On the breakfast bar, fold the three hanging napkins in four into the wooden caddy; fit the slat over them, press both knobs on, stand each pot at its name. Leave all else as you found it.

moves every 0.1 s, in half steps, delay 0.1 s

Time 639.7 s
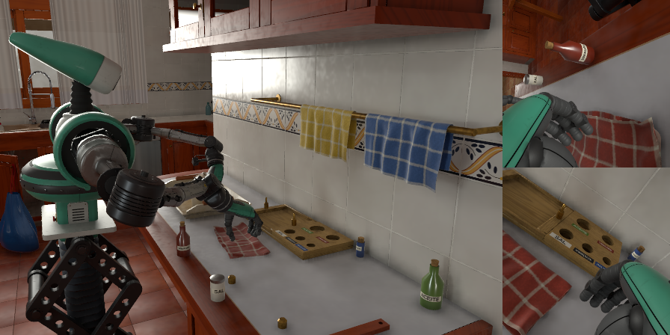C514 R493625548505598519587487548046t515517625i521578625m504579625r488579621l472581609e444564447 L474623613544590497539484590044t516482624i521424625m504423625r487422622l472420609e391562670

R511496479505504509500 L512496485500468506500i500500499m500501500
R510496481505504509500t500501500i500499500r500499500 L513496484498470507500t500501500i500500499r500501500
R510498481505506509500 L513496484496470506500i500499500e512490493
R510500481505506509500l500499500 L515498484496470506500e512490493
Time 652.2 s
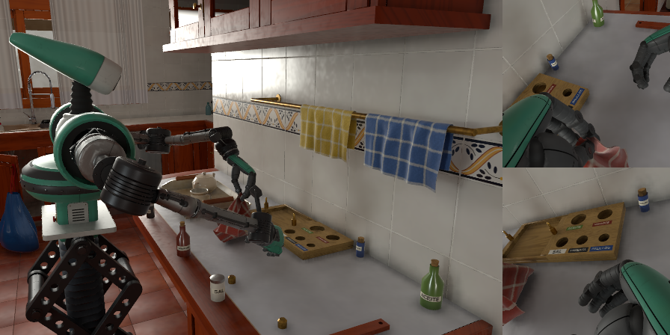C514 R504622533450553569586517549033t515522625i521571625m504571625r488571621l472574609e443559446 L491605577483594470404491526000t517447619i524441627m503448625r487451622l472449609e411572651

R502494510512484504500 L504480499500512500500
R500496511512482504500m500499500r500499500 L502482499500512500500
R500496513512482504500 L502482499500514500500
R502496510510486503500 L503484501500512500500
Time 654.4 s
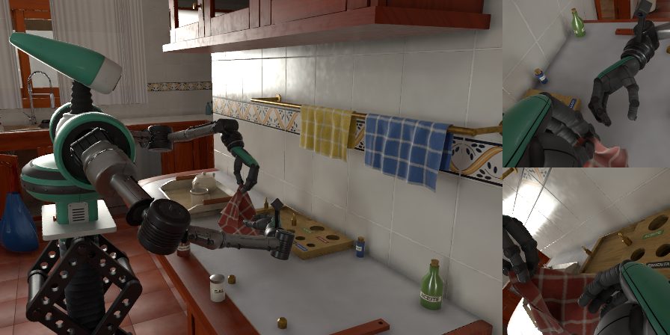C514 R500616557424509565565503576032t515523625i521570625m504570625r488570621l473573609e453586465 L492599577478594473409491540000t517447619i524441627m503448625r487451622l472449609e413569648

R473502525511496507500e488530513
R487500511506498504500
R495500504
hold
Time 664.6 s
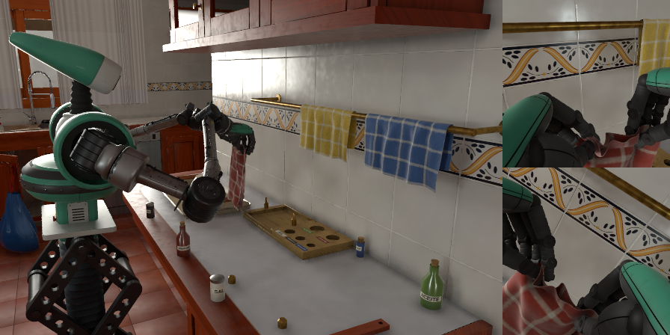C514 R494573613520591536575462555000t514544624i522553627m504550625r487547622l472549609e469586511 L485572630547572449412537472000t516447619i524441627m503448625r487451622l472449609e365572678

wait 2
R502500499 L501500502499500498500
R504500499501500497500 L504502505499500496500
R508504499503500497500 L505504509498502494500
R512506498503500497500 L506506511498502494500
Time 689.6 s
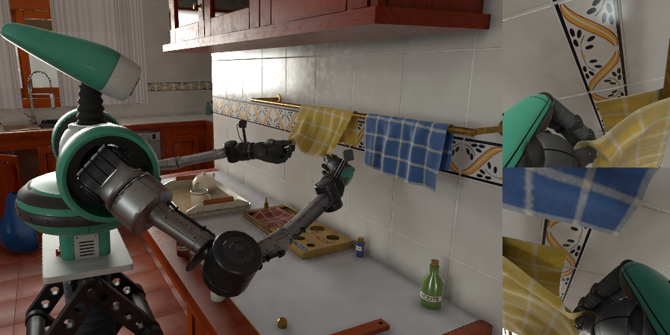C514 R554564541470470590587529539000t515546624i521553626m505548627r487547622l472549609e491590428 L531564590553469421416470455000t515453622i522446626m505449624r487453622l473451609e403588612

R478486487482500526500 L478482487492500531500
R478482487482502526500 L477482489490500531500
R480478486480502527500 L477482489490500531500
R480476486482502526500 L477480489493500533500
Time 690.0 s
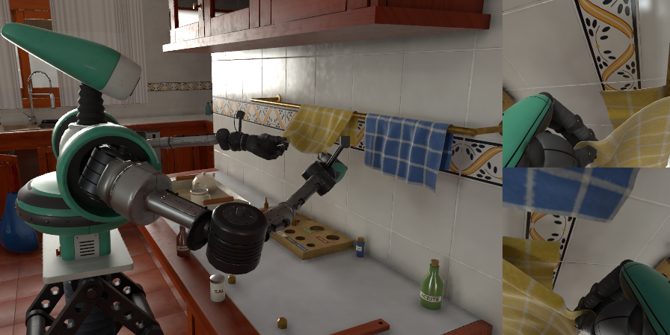C514 R550561539476476594580550533000t515546624i521553626m505548626r487547622l472549609e494572416 L526561587559475424425450458000t515453622i522446626m505449624r487453622l473451609e396569621

R479476489483502528500 L478478491493500533500
R479478489483502528500 L477478489493498533500
R475476486480502527500 L474478488492498531500e484448502
R471474485479502525500 L473476484492500531500
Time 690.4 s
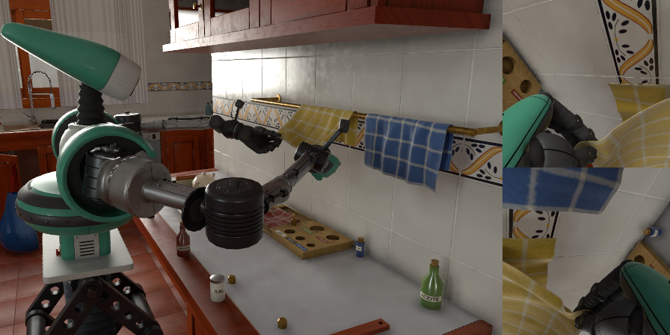C514 R546557536481484597570568524000t515546624i521553626m505548626r487547622l472549609e494559412 L521557586565485426438432460000t515453622i522446626m505450624r487453622l473451609e392554623

R470470483481502524500 L469472486492500531500
R468470484482500526500 L466470483493500533500
R464466484482500526500 L463468482492500531500
R461464482480500527500 L463466480492502531500t505469481
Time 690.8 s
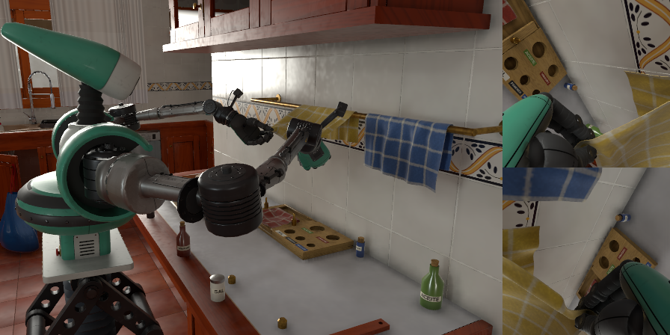C514 R539552533484495599556582513000t515546624i521553626m505548626r487547622l472549609e492553409 L515552583568495427456418464000t515452622i522446626m505450624r487453622l473451609e389546623

R461468480482500526500 L459470477492502531500
R456474480481498524500 L455474476492502531500
R450482476482498526500 L450482474492500531500
R443486474482500526500 L445488472492500529500
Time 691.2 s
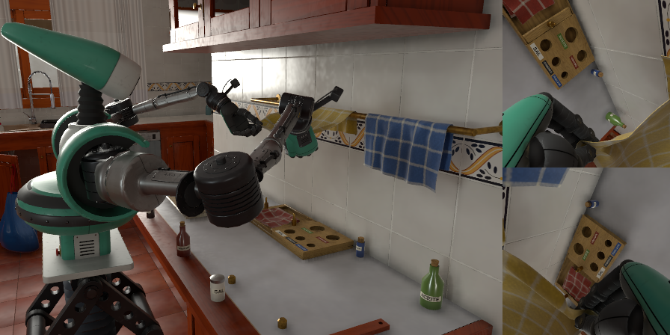C514 R530546529485506599540592501000t515546624i521553626m505548626r487547622l472549609e492549409 L506546579568506427475408470000t515451622i522445627m505450624r487453622l473451609e387542622

R438492470484500525500e488482485 L439492469492500529500e480484497
R433496469484500525500 L436496466492502529500
R443502474485500523500 L445500472493500526500
R456510480486500520500 L457510477491498522500i496525488
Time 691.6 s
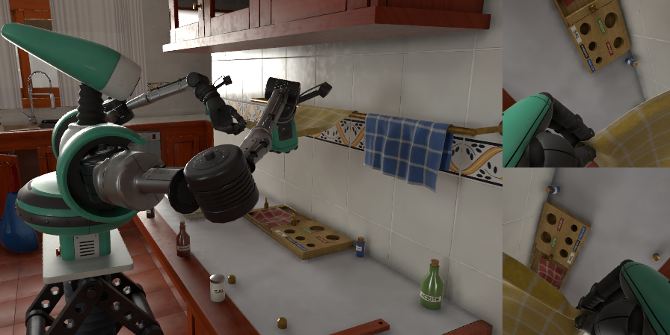C514 R518546522484515598523597489000t515546624i521554626m505548626r487547622l472549609e489546406 L493545573567515427495403475000t515451622i523446626m505450624r487453622l473451609e383539622

R467532487489502517500 L468534482492498520500
R474552488491502516500 L475554486494498517500
R482560492494502513500m501488493 L483560489496498512500
R487556494495502508500 L489554493496498508500
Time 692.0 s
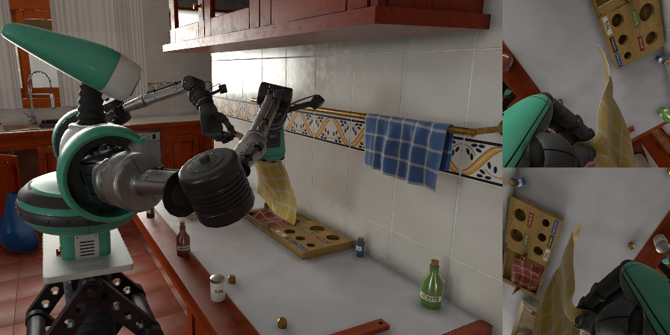C514 R511554519484520597511598482000t515546624i521554626m504548626r487547622l472549609e487547403 L487553569566520427508402480000t515451622i523446627m505450624r487453622l473451609e380541622

R492542496496502506500 L493540498498498505500
R497526499 L498526501
R500512500t506535479 L500512500
hold
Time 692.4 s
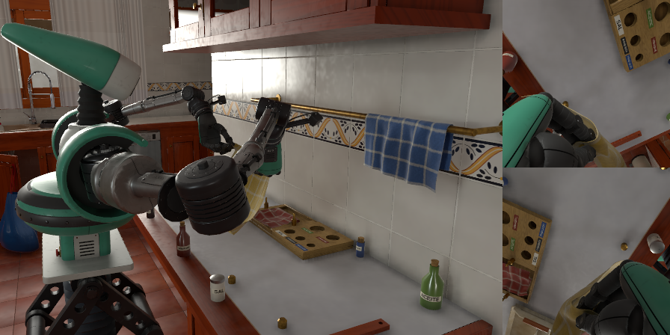C514 R510561519484521596507598480000t514547624i521554626m503547626r487547622l472549609e486549402 L486561569566521428511402482000t515451622i523446627m505450624r487453622l473451609e378544622

hold
hold
hold
hold
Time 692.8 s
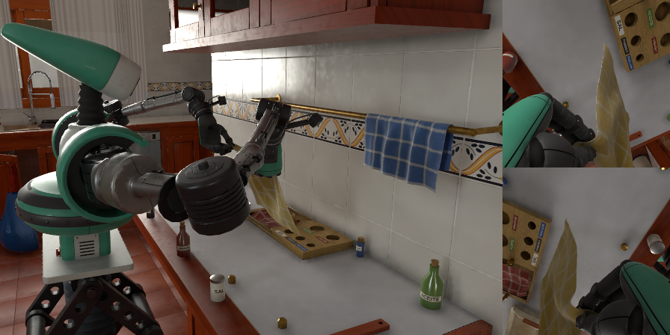C514 R510562519484521596507598480000t514547624i521554626m503547626r487547622l472549609e486549402 L486561569566521428511402482000t515451622i523446627m505450624r487453622l473451609e378544622

L500500500
hold
hold
hold
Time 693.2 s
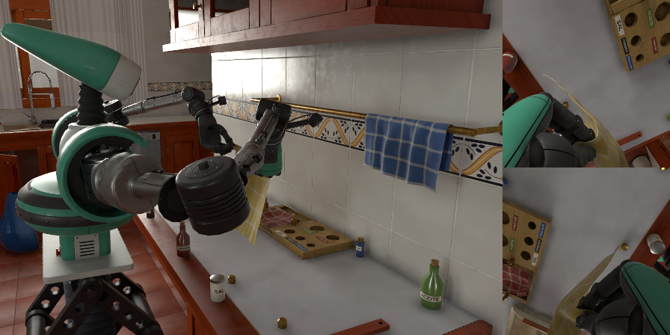C514 R510562519484521596507598480000t514547624i521554626m503547626r487547622l472549609e486549402 L486561569566521428511402482000t515451622i523446627m505450624r487453622l473451609e378544622

B500502500
B500509500
B500518501
L496500508498500501500 B500528501
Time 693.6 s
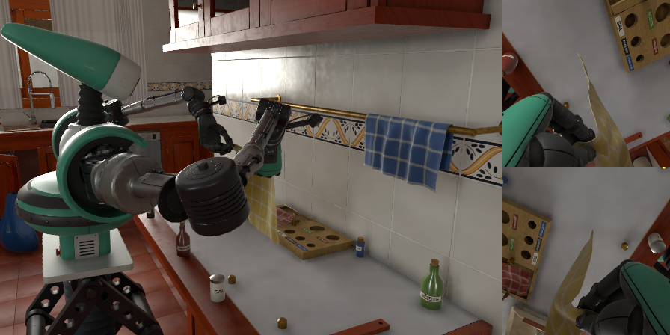C514 R510562520484521596507598480000t514547624i521554626m503547626r487547622l472549609e486549403 L485561570566522428511402481000t515451622i523446627m505450624r487453622l473451609e377544624

B500537501
B500545501
B500550501
B500554501
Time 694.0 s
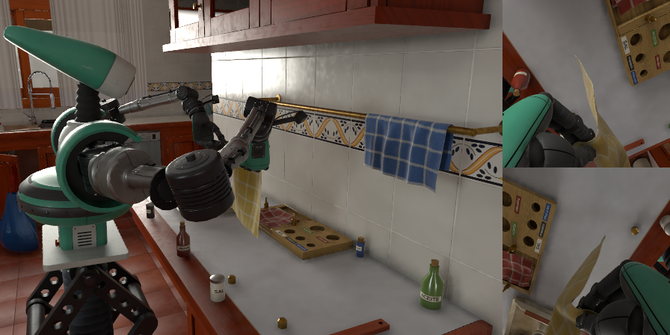C514 R502562536484521596507598480000t514547624i521554626m503547626r487547622l472549609e480549416 L478561586566521428512402482000t515451622i523446627m505449624r487453622l473451609e371544637

B500557501
B500557502
B500555502
B500552501
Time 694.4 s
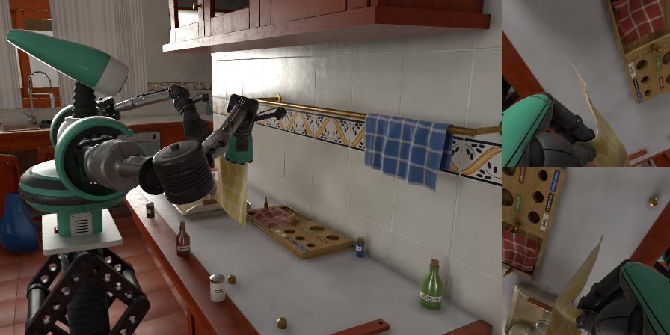C514 R491562557483521596508598480000t514547624i521554626m503547626r487547622l472549609e470549437 L467561607566521428512402482000t515451622i523446627m505449624r487453622l473451609e360544657

B500547501
B500540501
B500532501
B500523500
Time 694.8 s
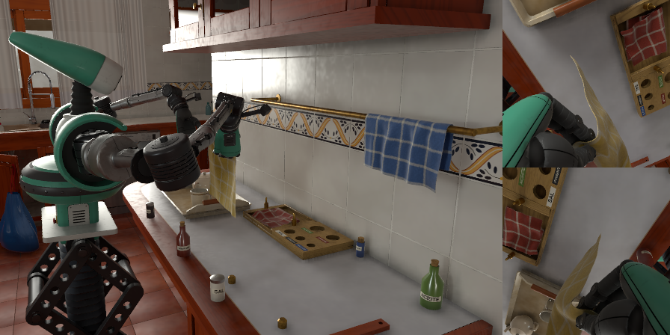C514 R483562575483522596508598479000t514547624i521554626m503547626r487547622l472549609e461549455 L458561625567521428512402483000t515451622i523446627m505450624r487453622l473451609e351544675

B500512500
hold
hold
hold
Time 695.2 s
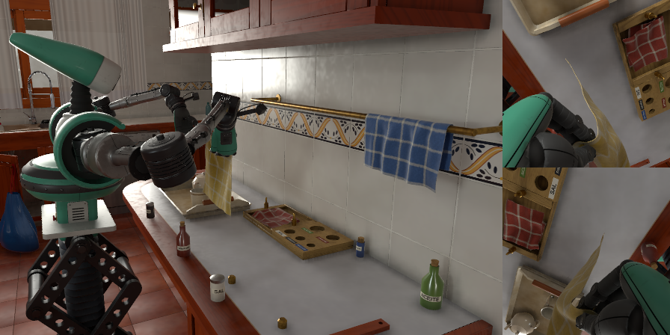C514 R481562579483522596508598479000t514547624i521554626m503547626r487547622l472549609e459549461 L456561629567521428512402483000t515451622i523446627m505450624r487453622l473451609e348544681

hold
hold
hold
hold
